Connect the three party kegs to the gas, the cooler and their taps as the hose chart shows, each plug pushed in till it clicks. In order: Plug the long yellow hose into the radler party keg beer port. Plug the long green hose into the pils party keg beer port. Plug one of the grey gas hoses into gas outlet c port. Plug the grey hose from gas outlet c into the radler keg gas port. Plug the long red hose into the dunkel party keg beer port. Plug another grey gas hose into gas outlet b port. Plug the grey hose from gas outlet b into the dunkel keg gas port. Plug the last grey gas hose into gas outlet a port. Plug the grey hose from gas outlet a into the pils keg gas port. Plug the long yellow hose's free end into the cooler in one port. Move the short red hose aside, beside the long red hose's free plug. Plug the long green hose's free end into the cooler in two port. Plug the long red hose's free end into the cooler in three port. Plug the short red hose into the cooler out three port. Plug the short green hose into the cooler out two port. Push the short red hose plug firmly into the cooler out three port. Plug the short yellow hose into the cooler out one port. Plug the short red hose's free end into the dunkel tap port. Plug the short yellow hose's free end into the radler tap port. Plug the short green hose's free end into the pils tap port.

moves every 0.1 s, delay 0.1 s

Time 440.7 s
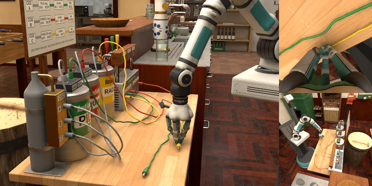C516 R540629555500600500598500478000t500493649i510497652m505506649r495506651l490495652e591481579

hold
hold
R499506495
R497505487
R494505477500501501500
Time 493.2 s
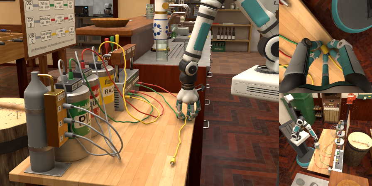C516 R558629622505599515469516406031t500473647i521493646m513517646r487517646l479493646e594473609

Rt500507498
Rr501498499
hold
hold
R501503498505500498500m499499499
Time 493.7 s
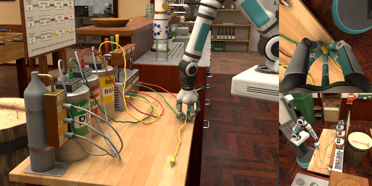C516 R558630622505598517469518407026t500473647i516495644m511514645r489514645l483495644e594473609

R501503496512500496500t500506498i501500501r501500500l499499501
R500501496515500495500i502500501m500501500r500501500l498499501
R500500497516500495500t500504499m501501501r500502501
R500499497516500495500i502499501m501502501r499502501l498499501
R500500497517500495500t500503499
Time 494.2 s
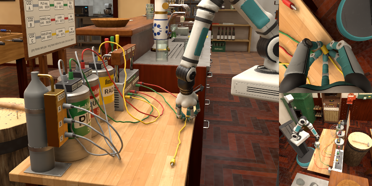C516 R558630621512592537471539412024t500475647i518495645m511514644r489514644l482494645e589477601

R500500498517500495500
R500500498517500495500l499500500
R501501498517500494500m501502501r499502501
R501501498516500494500t500502499
R501501499511500497500
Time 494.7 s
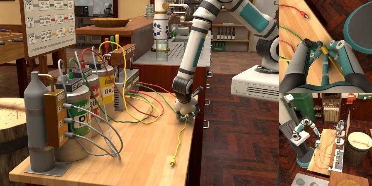C516 R558629620521575563476566429025t500475647i519494645m511515644r489515644l481494645e581487589

Ri501500501m501503502
hold
hold
Rt500501500m500502501r500501501
Rt500498501m500500499r500500499
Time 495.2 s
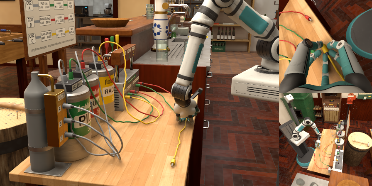C516 R558628619522569569478573435024t500476646i520494646m511514645r489514644l480494645e579490586

Rt500497501m500501500r500501500
Ri501500499m501502500r499502500l499500500
Rt500498500l498499500
Rt500498500i502499500m502504501r498504501l497499500
Ri502499500m503505501r497505501
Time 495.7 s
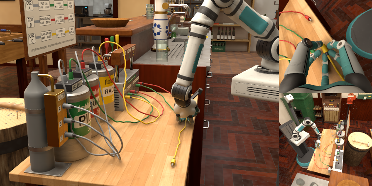C516 R558629619522569569478573435024t500473647i520494645m511513643r489513643l480493645e579490586

Rm503506502r497506502
Rm503507502
Rm504507503r496507503
Rt500506499i499500501m502505504r497505504l501500501
Rt500507499i498501501m501503504r499503504l502501501
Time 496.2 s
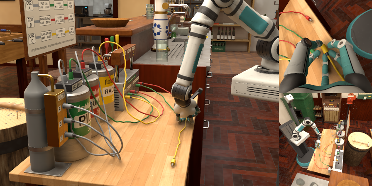C516 R558628619522569569478573435026t500472647i522493645m511514643r489514643l477493645e579490586

Rt500507499i497501501
Rt500505500i497501500m500501502r500501502l504501500
Rt500501499i498501499m500501500l502500499
Rt500501499i498501499m499501500r501501500l502501499
Rm499501500r501501500
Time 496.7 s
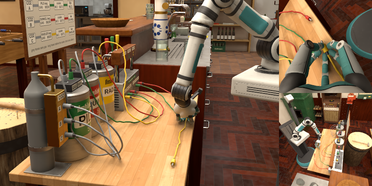C516 R558628619522569569478573435020t500481646i519494646m511513645r488513646l480493646e579490586

Rt500501500m499501501
Ri499500500l501500500
hold
hold
hold
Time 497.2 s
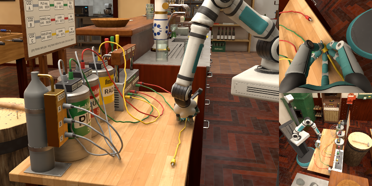C516 R558629619522569569478573435019t500481646i518494646m511512645r489513645l482494645e579490586

Rt500504499i495502498m496497498r504498499l505502498
Rt500509496i488504494m492492494r508492495l512504494
Rt500513493i482506489m488486489r512486490l518506490
Rr511488490
Rt500509495m489488490r511488490
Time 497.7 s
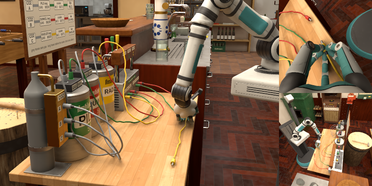C516 R558629620523568569478573435011t500487644i512496643m509509644r490510644l488496643e579491586

hold
hold
hold
R501497500i487505491
R501494500
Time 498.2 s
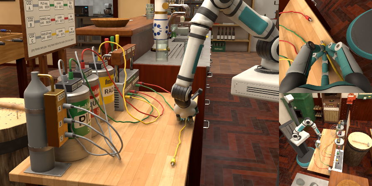C516 R558629620523568570478573435010t500488643i511496643m509509644r491510644l488496643e579491586

R501488500
R501481500
R501477501
R502475501
R501480500
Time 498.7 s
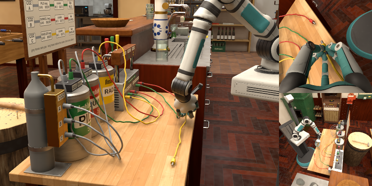C516 R558622620522568569478573435010t500488643i511496643m509509644r491510644l488496643e583485587

R501490500
hold
hold
R488498504497495499500
R475497508494490499500
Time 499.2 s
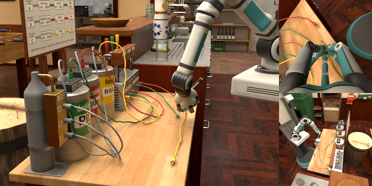C516 R558617620523568570478573435010t500488643i511496643m509509644r491510644l488496643e586482588

R468496512492487500500
R464496514491485500500
R464495516491484500500
R466494517492483500500
R469493520492483500500
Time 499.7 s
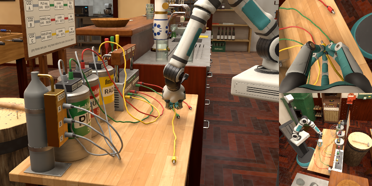C516 R540615626508578563497563422010t500488643i511496643m509509644r491510644l488496643e587479595

R473492525492483500500
R482489534492484500500
R491487543492484500500
R497486549494484500500
R499488551495485500500
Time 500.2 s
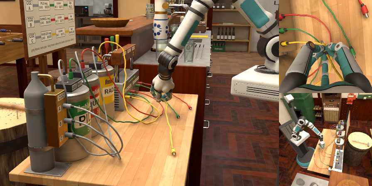C516 R527611642491586550523550417010t500488643i511496643m509509644r491510644l488496643e592474608

R499491552496485501500
R497494552497485502500
R495496552499486503500
R492498552500486503500
R490499552501484504500
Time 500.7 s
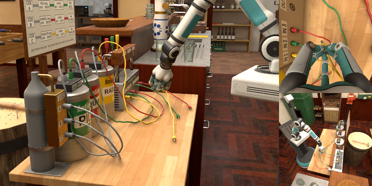C516 R525608669477589539544546423010t500488643i511496643m509509644r491510644l488496643e599472623

R489500550502484506500
R489499545503484508500
R489499539504484508500
R489498533505484508500
R490499528505484509500
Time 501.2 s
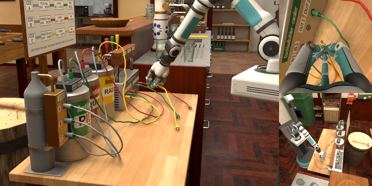C516 R518608695457584533560554440010t500488643i511496643m509509644r491510644l488496643e599477638

R493501521506485510500
R497503516506485510500
R500505510506485509500
R502508505506486510500
R502511500506487510500
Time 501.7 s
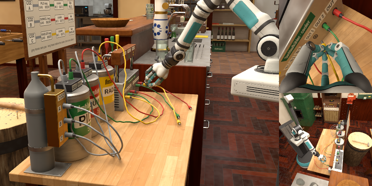C516 R514609705436572526563569465009t500488643i511496643m509509644r491509644l488496643e600482648

R502511498506489509500
R502510497505491507500
R500509497504493505500
R493505499502496503500
R487501502
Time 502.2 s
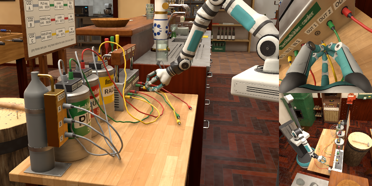C516 R513615704422560518558580484009t500488643i511496643m509509644r491509644l488496643e598489656

R488499502
R492499502
R496499501
R498499500
hold
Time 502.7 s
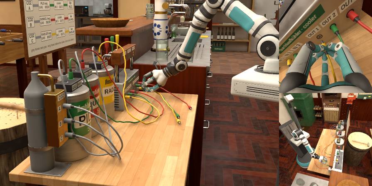C516 R508616705421559518557581485009t500488643i511496643m509509644r491509644l488496643e596492656

hold
hold
R495498501501499500500
R490497502501498501500
R491497502
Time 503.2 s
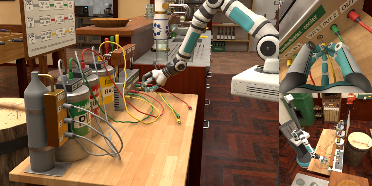C516 R507615705421559518557581486009t500488643i511496643m509509644r491509644l488496643e596492656

R495498502501500500500
R497498501
R498499500
R498499500
R498499501
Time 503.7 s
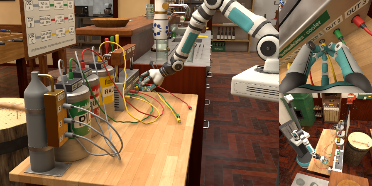C516 R503615706421558518557581487009t500488643i511496643m509509644r491509644l488496643e594494656

hold
hold
hold
R496499501t500514491i479507485m484482484r516482484l521507485
R491499502500500501500t500515490i477507483m483481482r517480482l522507483
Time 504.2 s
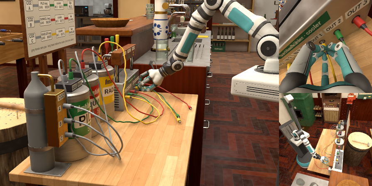C516 R503615706421559518557581487009t500488643i511496643m509509644r491509644l488496643e594494656

R488499502500500503500t500515490m483480481r517480481l523507483
R488500502500500503500
R487499503
R487498503
R489498502500499499500
